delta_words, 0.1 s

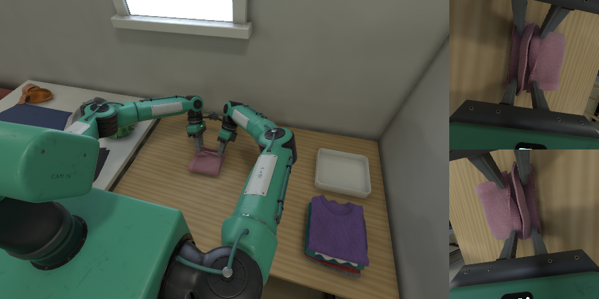R -62 838 677, -33 86 -39, 25 48 84, 28. L -158 835 703, 7 86 -50, -26 -47 -85, 27. Base. Camera 871, -4 77 64, 100 5 0

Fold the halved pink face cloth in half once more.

R up 1 away 3 open 4 L right 1 up 1 away 4 tipaway 0 open 5 B500500500
